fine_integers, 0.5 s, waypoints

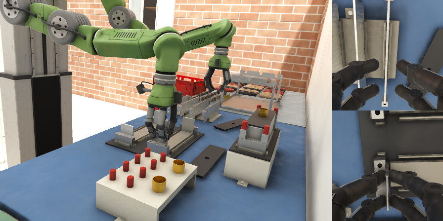R 584 -102 63, 0 0 -100, -1 100 0, 0, tips 18 -7 146, 18 7 146, -18 7 146, -18 -7 146. L 579 379 137, 0 0 -100, 100 3 0, 20, tips 18 18 146, 18 -19 147, -18 -18 146, -18 18 147. Base. Camera 912 -691 325, -46 85 -27, 87 49 8
58415,-10182,6284,231,-31411,26,0,1846,-703,14597,1842,714,14601,-1842,698,14628,-1842,-723,14635,57940,37884,13654,21848,22558,-45,2048,1845,1780,14607,1842,-1868,14668,-1842,-1833,14631,-1842,1811,14655,0,0,0

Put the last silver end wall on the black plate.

58392,-10255,5516,237,-31420,36,0,1846,855,13802,1842,-1373,13432,-1842,-1527,13386,-1842,1424,13464,57887,37873,13617,21754,22653,-36,2027,1845,1750,14603,1842,-1874,14663,-1842,-1825,14628,-1842,1821,14651,34,-8,0
